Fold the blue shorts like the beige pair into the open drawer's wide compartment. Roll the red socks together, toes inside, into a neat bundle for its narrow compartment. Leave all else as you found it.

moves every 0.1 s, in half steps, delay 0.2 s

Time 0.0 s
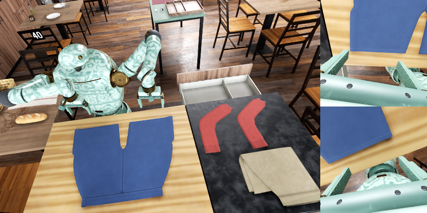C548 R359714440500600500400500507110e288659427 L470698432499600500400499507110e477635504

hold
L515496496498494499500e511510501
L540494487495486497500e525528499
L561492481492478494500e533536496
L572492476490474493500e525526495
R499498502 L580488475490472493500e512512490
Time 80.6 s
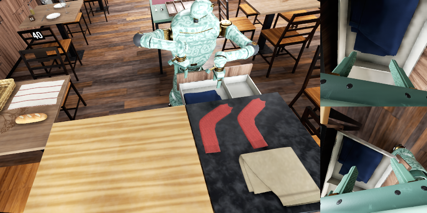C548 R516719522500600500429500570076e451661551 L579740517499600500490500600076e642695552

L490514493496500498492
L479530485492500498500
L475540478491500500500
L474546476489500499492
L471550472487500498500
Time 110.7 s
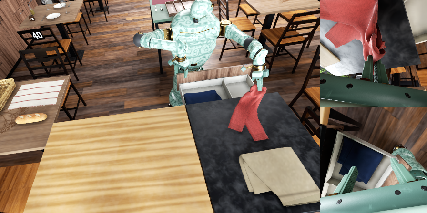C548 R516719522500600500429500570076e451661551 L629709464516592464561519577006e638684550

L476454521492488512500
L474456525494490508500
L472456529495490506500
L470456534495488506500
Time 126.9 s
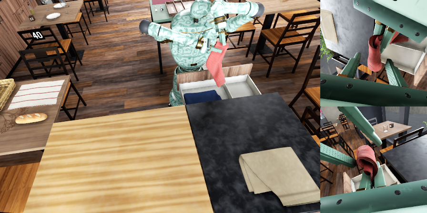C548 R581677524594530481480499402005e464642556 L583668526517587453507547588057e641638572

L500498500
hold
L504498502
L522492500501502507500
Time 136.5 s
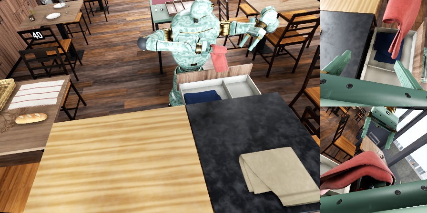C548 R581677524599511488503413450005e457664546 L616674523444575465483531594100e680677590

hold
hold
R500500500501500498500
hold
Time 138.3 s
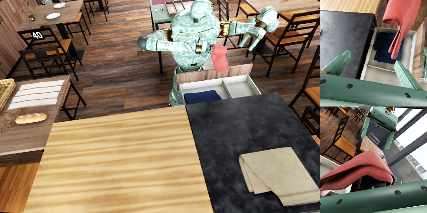C548 R581676524599510488502415448005e457664546 L616674523444575465483531594100e680677590

R499498502528502485500
R499498502530500486500
R501500503530500484500
R499500502531500482500
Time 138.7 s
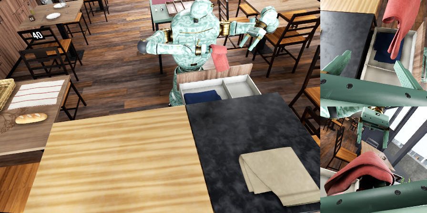C548 R581676524599502488493428431005e456670545 L616674523444575465483531594100e680677590

R499498502531498482500
R499498502531498482500
R499498502531496482500
R499498502533496483500
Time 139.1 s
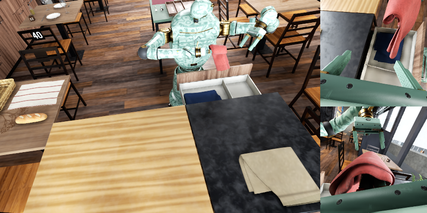C548 R581677524599494488487445417005e456680543 L616674523444575465483531594100e680677590

R500498500533496483500
R501498503531494482500
R501498503531494482500
R499498502530492484500
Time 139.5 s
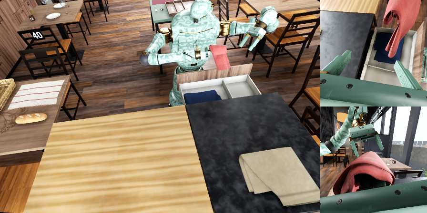C548 R581677524598483488483473405005e457692542 L616674523444575465483531594100e680677590

R499498502529492483500
R500498500529492483500
R499498502528492485500
R499498502527492487500
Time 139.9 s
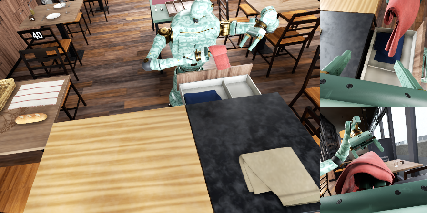C548 R581677524596474488486494401005e459706543 L616674523444575465483531594100e680677590

R499498502522492487500
R500500500513494491500
hold
hold
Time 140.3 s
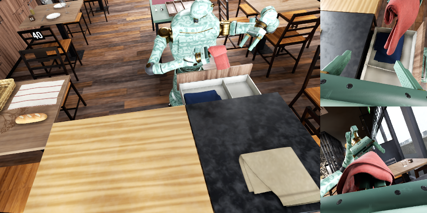C548 R581677524593466488494516402005e463716545 L616674523444575465483531594100e680677590

hold
hold
hold
hold
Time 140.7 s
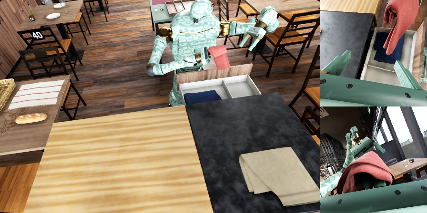C548 R581677524593465489494517402005e464718545 L616674523444575465483531594100e680677590

hold
R499498502
hold
hold
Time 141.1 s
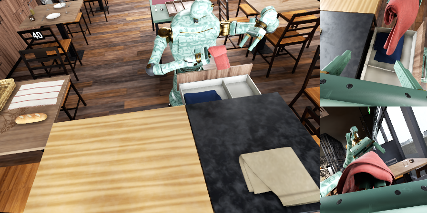C548 R581677524593465489494517402005e464718545 L616674523444575465483531594100e680677590

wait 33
R501498503513496497500
R501498503524492496500
R499500502527490496500
R499500502530490495500
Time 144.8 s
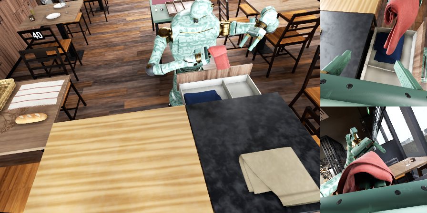C548 R581677524593465488496523403005e464718545 L616674523444575465483531594100e680677590

R499498502530488493500
R499498502530488493500
R500498500530488495500
R500498500530488495500
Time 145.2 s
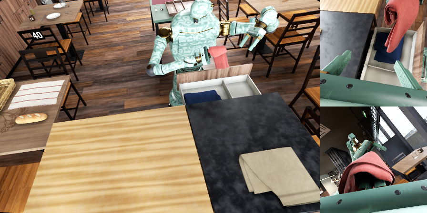C548 R581677524592464488506544411005e464720545 L616674523444575465483531594100e680677590

R499500502532488494500
R499500502532488494500
R501498503532488494500
R501498503532488494500
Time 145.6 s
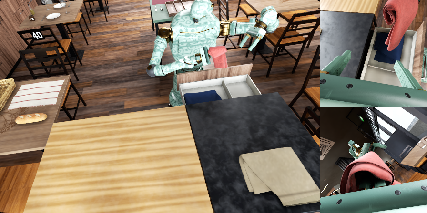C548 R581677524592463487516564425005e465721546 L616674523444575465483531594100e680677590

R499498502532486494500
R499498502533486492500
R500498500533486492500
R500500500533486492500
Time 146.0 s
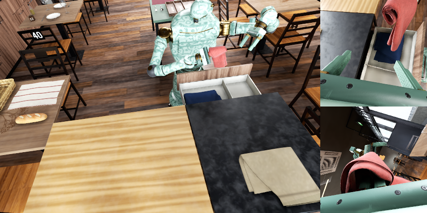C548 R581677524591461487526579445005e466723546 L616674523444575465483531594100e680677590

R499500502534486495500
R499498502534486495500
R499498502533486492500
R499498502533486492500
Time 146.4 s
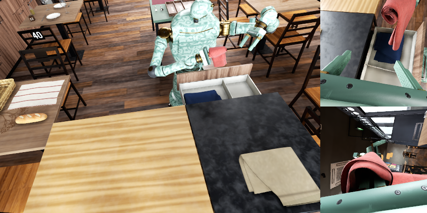C548 R581677524591460486535589470005e467725547 L616674523444575465483531594100e680677590

R499498502533486492500
R499498502532486494500
R501500503530486493500
R500500500530486493500
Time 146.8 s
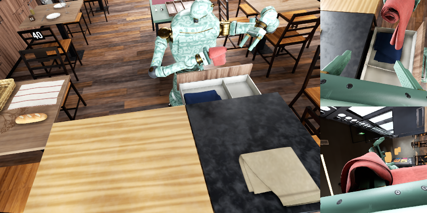C548 R581677524590458486542591498005e468727548 L616674523444575465483531594100e680677590

R500498500530486493500
R499498502530486493500
R499498502530486493500
R499498502529486492500
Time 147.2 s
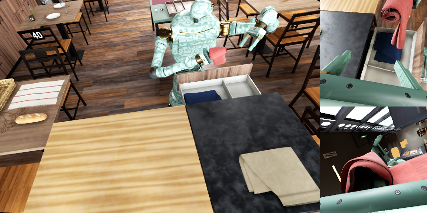C548 R581677524589457485545586524005e468728548 L616674523444575465483531594100e680677590

R499500502528486494500
R501500503528486494500
R501498503525488495500
R500498500523488494500
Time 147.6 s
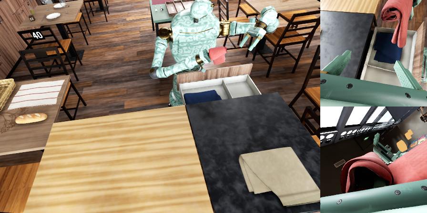C548 R581677524588456485546575547005e469730549 L616674523444575465483531594100e680677590

R500498500513492496500
hold
hold
hold
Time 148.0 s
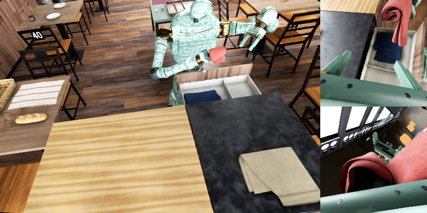C548 R581677524588454485545567560005e470731549 L616674523444575465483531594100e680677590

hold
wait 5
R499500502512494499500
R499500502522490500500
R499498502525488499500
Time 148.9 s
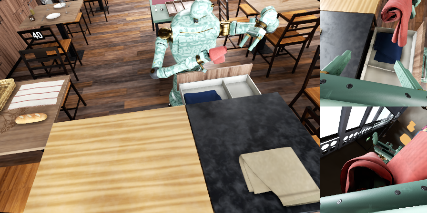C548 R581677524588455485545567560005e470731549 L616674523444575465483531594100e680677590

R499498502526486497500
R499498502526486497500
R499498502528486498500
R501498503528484498500
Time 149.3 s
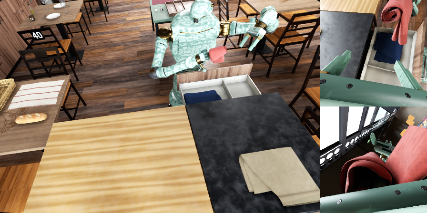C548 R581677524589456485540556573005e469730549 L616674523444575465483531594100e680677590

R501498503528484498500
R500498500530486499500
R499500502530486499500
R499500502530486497500
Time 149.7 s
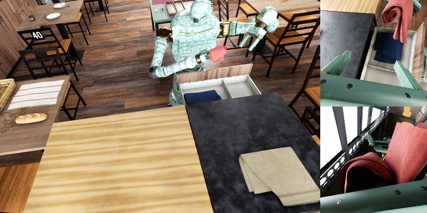C548 R581676524590458486530536588005e468727548 L616674523444575465483531594100e680677590

R499498502530486497500
R499498502532484498500
R499498502531484500500
R500498500530486499500
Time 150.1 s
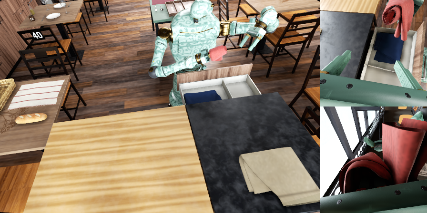C548 R581677524591460486521513597005e468727548 L616674523444575465483531594100e680677590

R504496506530484497500e525536513
R506496514526482497500e488468487
R498500499525490499500e454414470
R491502487526494502500
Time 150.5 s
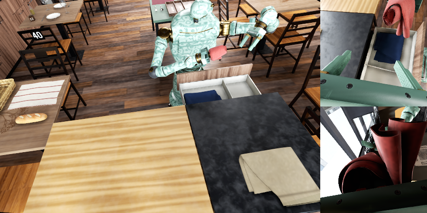C548 R581676524592462487511492599005e469729548 L616674523444575465483531594100e680677590

R496502496529490501500
R500500500532488498500
R499498502534486499500
R499498502534486499500
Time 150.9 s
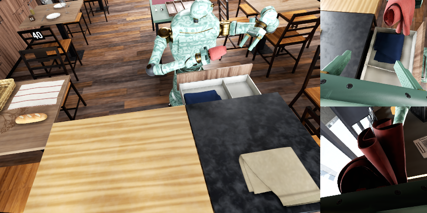C548 R581677524593464488501472596005e464718545 L616674523444575465483531594100e680677589

R500500500532488498500
R502500501531488500500
R501498503531488500500
R499498502531488500500
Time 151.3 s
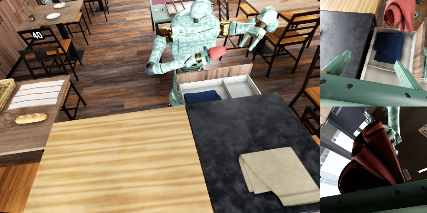C548 R581677524593466488491446584005e463716544 L616674523444575465483531594100e680677589

R499498502531488500500
R499498502532488498500
R499498502530488499500
R499500502530490499500
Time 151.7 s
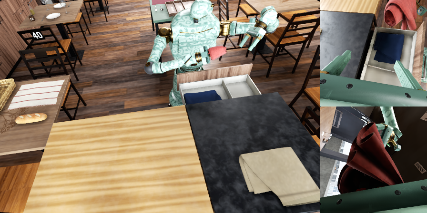C548 R581677524594469489485430569005e462714544 L616674523444575465483531594100e680677589

R499500502530490499500
R499500502530490499500
R500498500529490501500
R500498500527490500500
